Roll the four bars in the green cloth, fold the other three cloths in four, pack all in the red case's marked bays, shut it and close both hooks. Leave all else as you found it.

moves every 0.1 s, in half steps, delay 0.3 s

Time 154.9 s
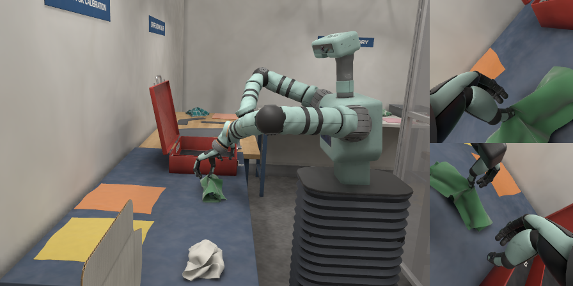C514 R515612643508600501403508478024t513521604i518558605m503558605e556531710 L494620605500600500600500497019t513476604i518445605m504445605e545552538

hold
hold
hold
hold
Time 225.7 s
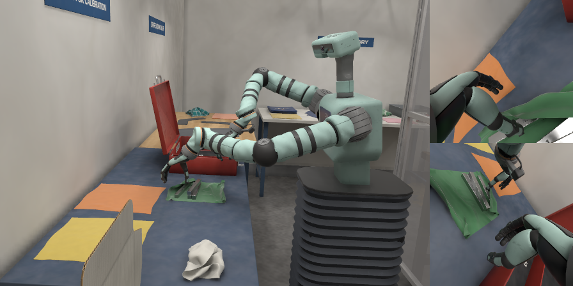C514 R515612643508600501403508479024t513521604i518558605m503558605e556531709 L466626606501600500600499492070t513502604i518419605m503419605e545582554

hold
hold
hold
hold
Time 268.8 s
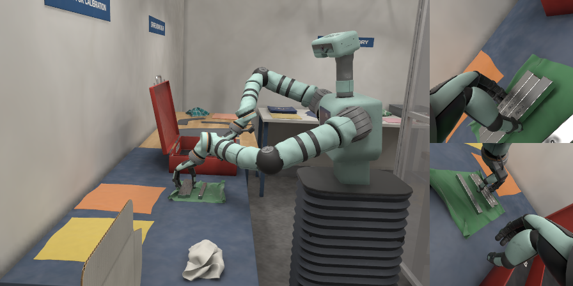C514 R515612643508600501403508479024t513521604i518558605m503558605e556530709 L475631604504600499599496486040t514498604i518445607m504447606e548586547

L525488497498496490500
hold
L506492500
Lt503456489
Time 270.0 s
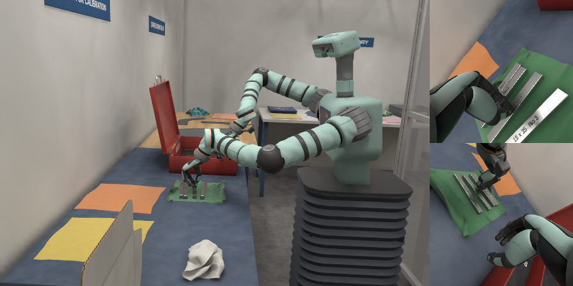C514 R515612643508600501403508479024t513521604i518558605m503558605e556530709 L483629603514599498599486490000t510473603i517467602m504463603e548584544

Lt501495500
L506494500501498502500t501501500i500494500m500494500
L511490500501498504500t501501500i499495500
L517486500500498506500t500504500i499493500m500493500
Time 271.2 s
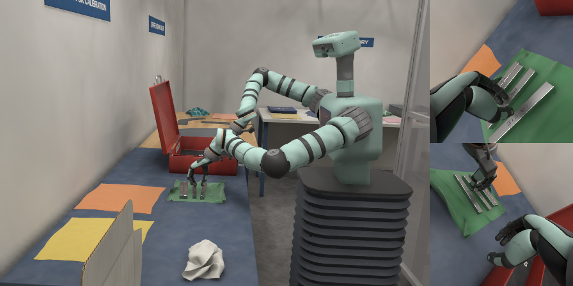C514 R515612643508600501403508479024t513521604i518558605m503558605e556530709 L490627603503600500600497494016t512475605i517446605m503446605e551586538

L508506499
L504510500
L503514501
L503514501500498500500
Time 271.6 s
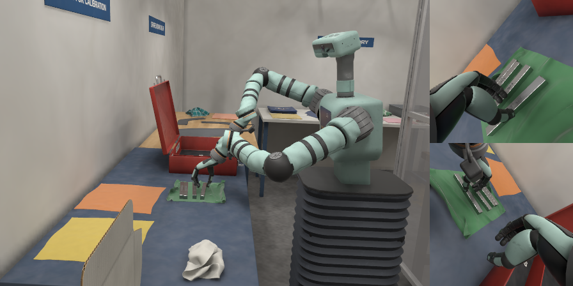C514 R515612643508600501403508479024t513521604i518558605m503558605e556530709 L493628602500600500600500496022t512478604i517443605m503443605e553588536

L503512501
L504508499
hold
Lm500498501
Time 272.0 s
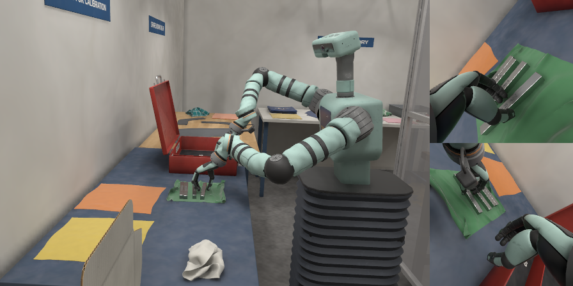C514 R515612643508600501403508479024t513521604i518558605m503558605e556531709 L494632603500600500600500496022t512478604i517443605m503444605e554590536

hold
hold
Lt500495500i500504500m500503501
hold
Lt500495500m500504500
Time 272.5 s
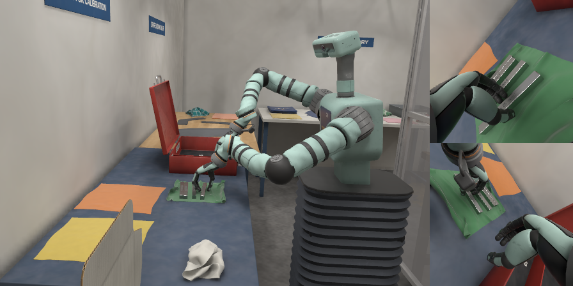C514 R515612643508600501403508479024t513521604i518558605m503558605e556531709 L494632603499600500600501496022t512478604i517443605m503445604e554591536

Lt500495500i500504500m500505500
L503498501t500499500i500504500m500501500
Lt501500500i500504500
Lt501497499i500499500m500501499
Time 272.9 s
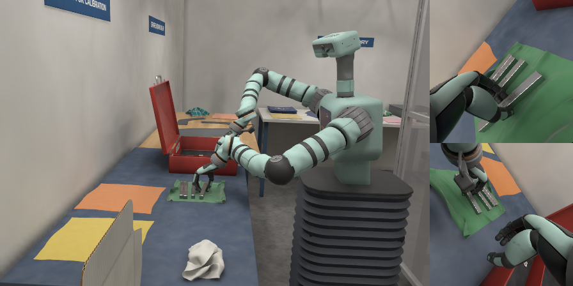C514 R515612643508600501403508479024t513521604i518558605m503558605e556531709 L494633602500600500600500496014t512474605i517447605m503448605e554591536

Lt502484495i500508497m500506498
Lt503471487i499516493m501510496
Lt505464481i499522489m501514494
hold
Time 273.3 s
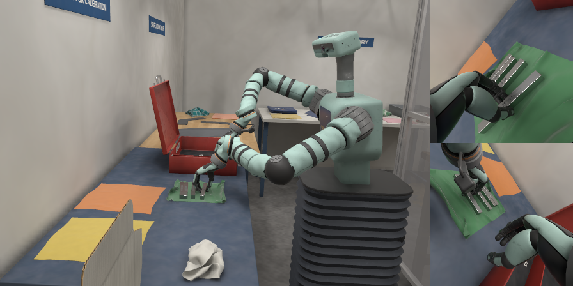C514 R515612643508600501403508479024t513521604i518558605m503558605e556530709 L494633603500600500600500496013t513474605i518449605m503448605e554591536

hold
Lm500514493
hold
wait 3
L503494501
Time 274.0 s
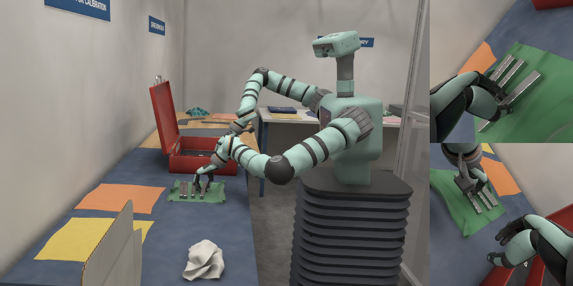C514 R515612643508600501403508479024t513521604i518558605m503558605e556530709 L494633603500600500600500496009t513471604i517450605m504449605e554591536

hold
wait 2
L502490499
L500486500
L500484500500498500500
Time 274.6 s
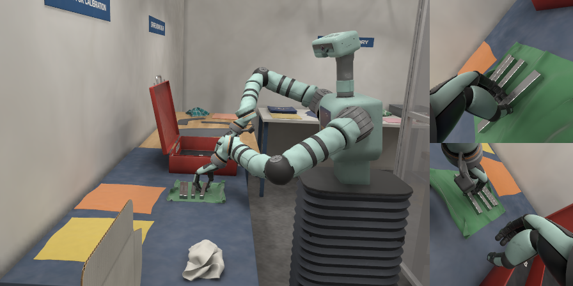C514 R515612643508600501403508479024t513521604i518558605m503558605e556530709 L494633603500600500600500496009t513471604i517450605m504449605e554591536

L500484500
L496486501500496500500
L493490503
L491492504501494502500
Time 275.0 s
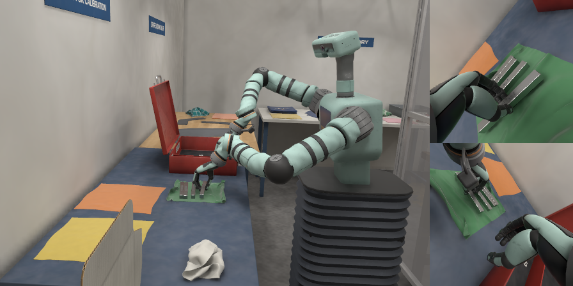C514 R515612643508600501403508479024t513521604i518558605m503558605e556530709 L493631603500600500600500497009t513471604i517450605m504449605e554590536

L491494504501494502500
L491494504500494500500
L492494501
L496494501500498500500
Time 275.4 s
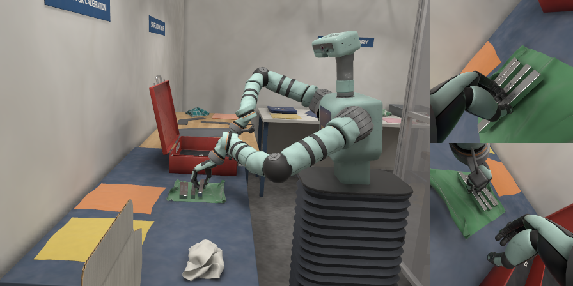C514 R515612643508600501403508479024t513521604i518558605m503558605e556530709 L491630603500600500600500501009t513471604i517450605m504449605e553590538

hold
hold
L502496499501498502500
hold
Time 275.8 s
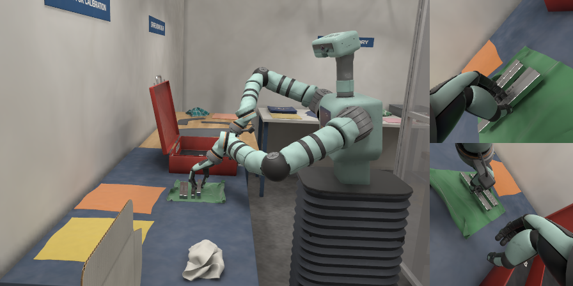C514 R515612643508600501403508479024t513521604i518558605m503558605e556530709 L489630604500600500600500503009t513471604i517450605m504449605e552589540

hold
L503498501t503474488i499517493m500511495
Lt501491497i500506498m500504499
Lt500501500i501500500m500499500
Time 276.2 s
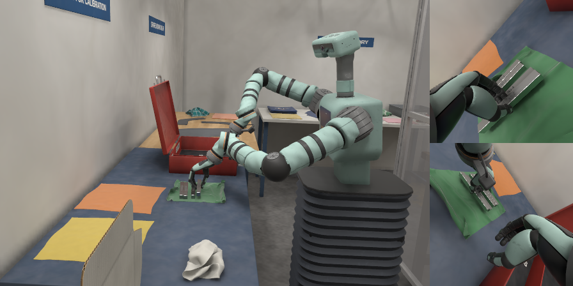C514 R515612643508600501403508479024t513521604i518558605m503558605e556530709 L489630603500600500600500504009t513471604i517450605m504449605e552589540

Li501499500m500498500
Lt499501500i500498500m500497500
Lt500501499i500497500m500497500
Lt500506500i500495500m500494500
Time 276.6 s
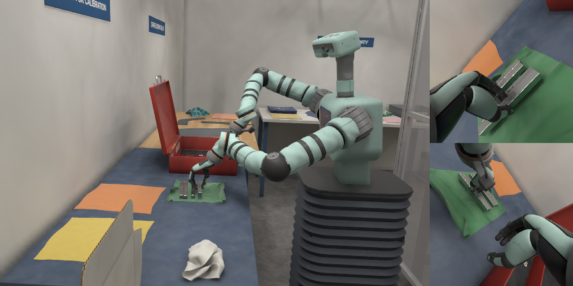C514 R515612643508600501403508479024t513521604i518558605m503558605e556530709 L489630604500600500600500504012t513473605i517449605m504449605e552590540

Lt500505500i501495500m500494500
Li501495500m500495500
Li501495500
Li500496501m499498501
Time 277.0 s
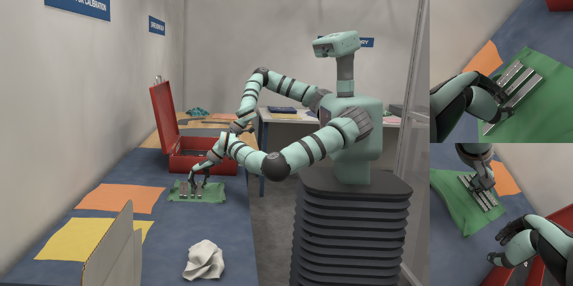C514 R515612643508600501403508479024t513521604i518558605m503558605e556530709 L489630604500600500600500504018t513476604i517446605m504445605e552590540

hold
Li500497501
hold
hold
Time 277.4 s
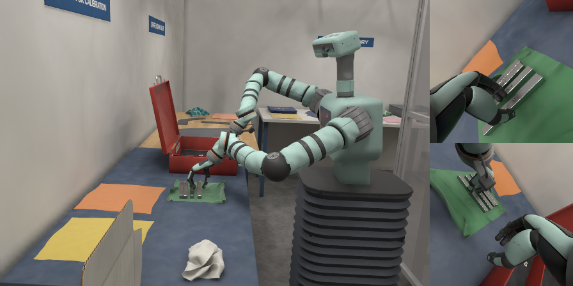C514 R515612643508600501403508479024t513521604i518558605m503558605e556531709 L489630604500600500600500504024t513478604i518442605m504441605e552590540

L498496501t500502500i500495501m500498500
L496496500t500504500i500493500m500496499
L494496500t500505500i500491500
L494496500t500503500i500494500m500499500
L496494501t500505500i500493500m500497500
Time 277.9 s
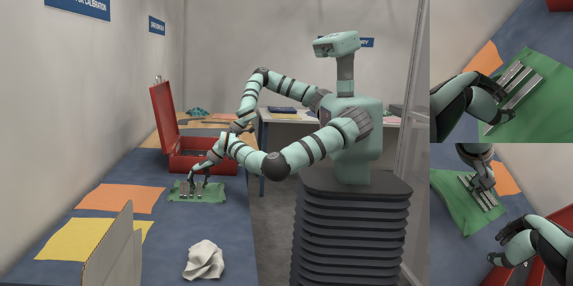C514 R515612643508600501403508479024t513521604i518558605m503558605e556531709 L489630604499600500600500504025t513478604i518441605m503441606e552589540

L496492501500502500500i500499500
Li500503500
hold
hold
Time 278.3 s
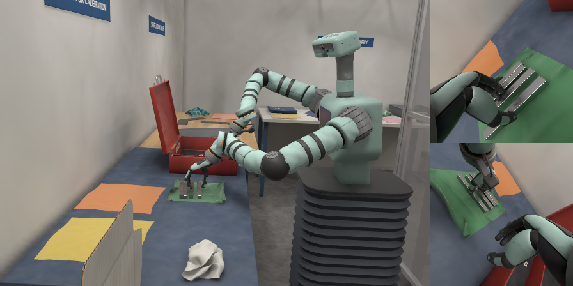C514 R515612643508600501403508479024t513521604i518558605m503558605e556531709 L487630604500600500600500504036t512483604i518432606m503437605e551589541

L504500500498498501500i500502500
L506502500
L506502500500498500500
L506502500
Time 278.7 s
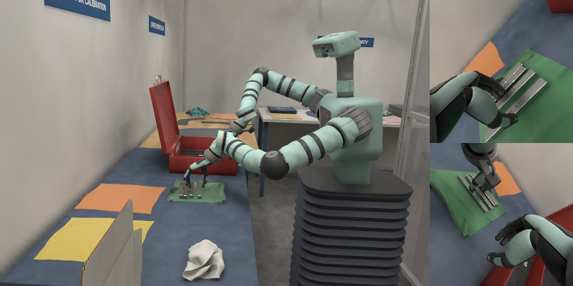C514 R515612643508600501403508479024t513521604i518558605m503558605e556530709 L487629604500600500600500504039t512486604i518434606m503435605e551589541

L511502500
L513502501
L513502501
L513502499
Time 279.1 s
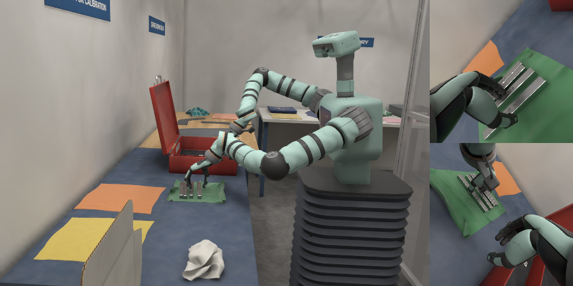C514 R515612643508600501403508479024t513521604i518558605m503558605e556530709 L488630604499600500600501505039t512486604i518434606m503435605e551589541

L513502501i500503499
L513502501i500504499
L515502500
L513502501i500503500
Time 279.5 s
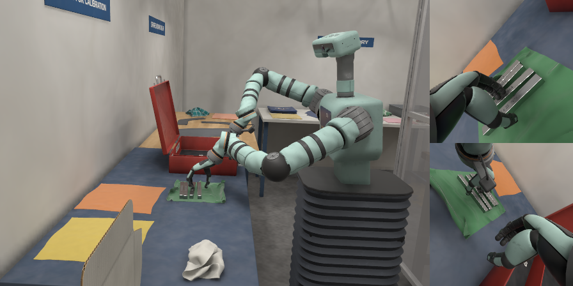C514 R515612643508600501403508479024t513521604i518558605m503558605e556531709 L490630604499600500600501505039t512486604i518433606m503435605e552590540

L509502501m501501501
hold
hold
hold
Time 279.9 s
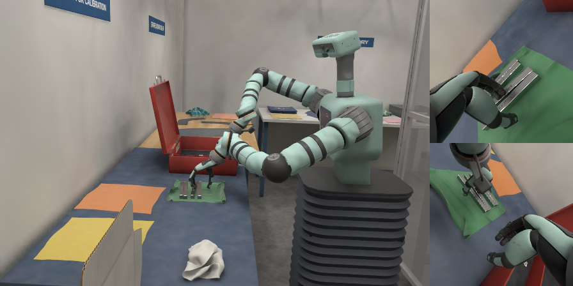C514 R515612643508600501403508479024t513521604i518558605m503558605e556531709 L492630604499600500600501505038t512486604i518436605m503434605e553590540

hold
L503494501i500500501
L503488501
L500482500i500499500
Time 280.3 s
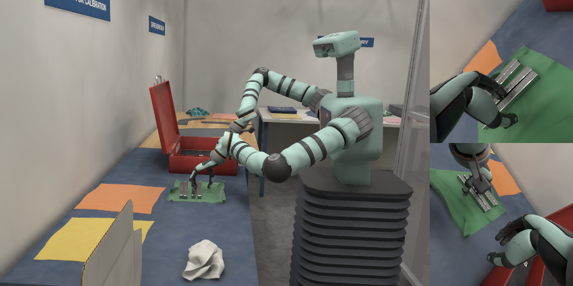C514 R515612643508600501403508479024t513521604i518558605m503558605e556531709 L492630604499600500600501505037t512486604i518437605m504435605e553590540

L499482498i500499500
L493486499
L482490499i500498500
L466494496
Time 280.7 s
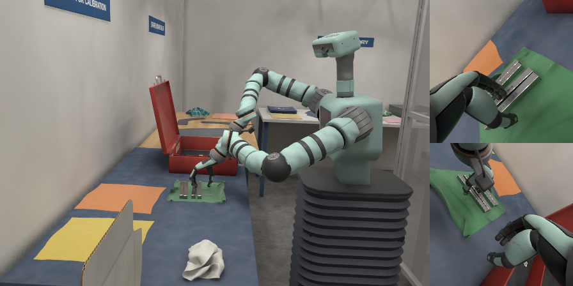C514 R515612643508600501403508479024t513521604i518558605m503558605e556531709 L492628604500600500600500505037t512486604i518437606m504435606e552590540

L457496496t500501500m499499500e485484517
L453496495
L453494495
L459494495
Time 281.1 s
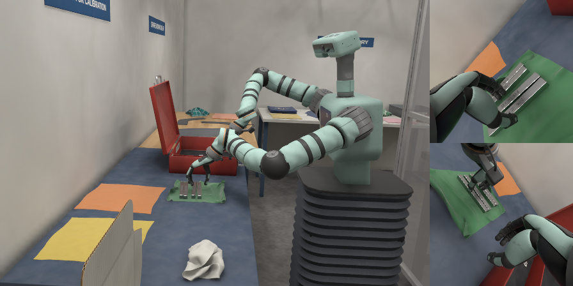C514 R515612643508600501403508479024t513521604i518558605m503558605e556530709 L487627603500600500600500505038t512486604i518435606m504435606e551588541

L469494497
L484496498
L496496500
hold
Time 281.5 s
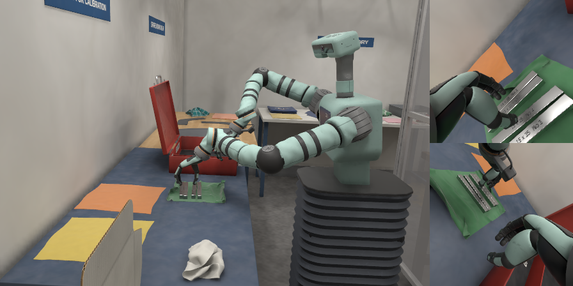C514 R515612643508600501403508479024t513521604i518558605m503558605e556531709 L477626603500600500600500505040t512487604i518435606m503435606e548585545

hold
L520498501
L536500503500502500500
L545500504
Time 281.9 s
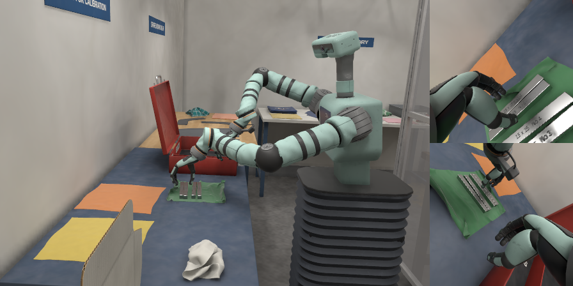C514 R515612643508600501403508479024t513521604i518558605m503558605e556531709 L474626602500600500600500505040t512487604i518435606m503435606e547584547

L547502505500502500500
L541504505
L529506503
L518506501
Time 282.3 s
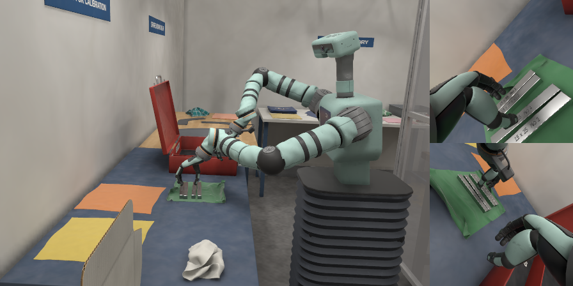C514 R515612643508600501403508479024t513521604i518558605m503558605e556531710 L480627603500600500600500504040t512487604i518435606m503435606e549586543

L509510501
L503514501
L503514501
L503512501
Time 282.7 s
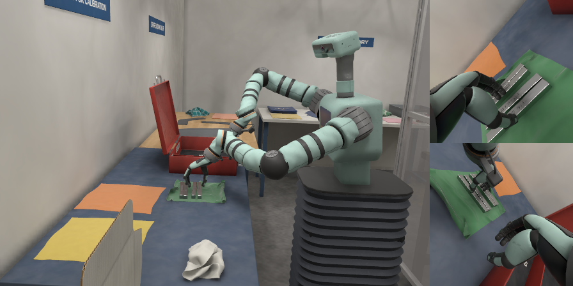C514 R515612643508600501403508479024t513521604i518558605m503558605e556531710 L487628604499600500600501503040t512487604i518435606m503435606e551588541

L502510499500502500500
Lm500498500
Lm501497500
hold
